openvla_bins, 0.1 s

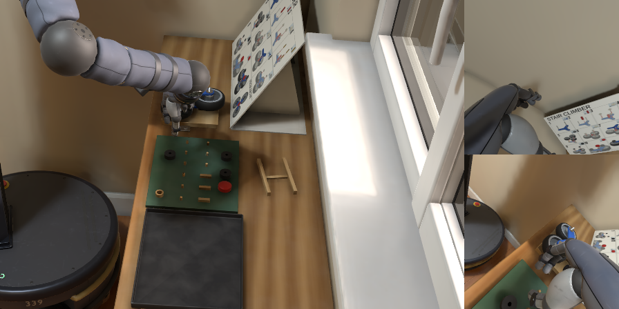R -138 -69 1635, -8 77 63, -26 -63 74, 34, tips 15 23 124, 23 71 125, 6 73 125, -10 40 66, -21 39 59. L 62 -644 1607, -8 78 63, -97 9 -24, 96, tips 15 12 123, 21 -106 124, 4 -106 125, -13 -107 122, -28 -104 102. Camera 1815, 8 -78 -63

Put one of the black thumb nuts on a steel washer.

128 139 122 129 121 123 97 128 125 128 128 129 128 128 129 128 128 128 128 128 128 128 128 128 128 128 128 128 255 128 128 128 128 128 128 128 128 128 128 128 128 128 128 128
